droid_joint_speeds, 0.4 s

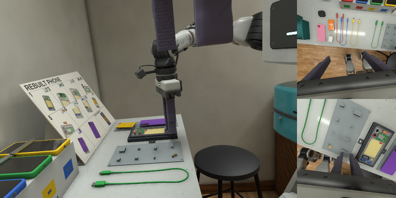R joints 113 76 -119 129 -90 82 -129, 338 -317 61, 0 -1 -100, 2 -100 1, 24. L joints 133 29 -103 90 -53 99 -120, 421 126 325, 0 0 -100, 0 -100 0, 128. Torso joints 271. Camera 494 344 313, -14 -97 -21, -98 16 -11

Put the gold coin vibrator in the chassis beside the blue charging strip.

[-0.23, -0.56, 0.08, 0.03, -0.06, -0.22, 0.02, 0.81, 0.00, 0.00, 0.00, 0.00, 0.00, 0.00, 0.00, 0.00, 0.000]
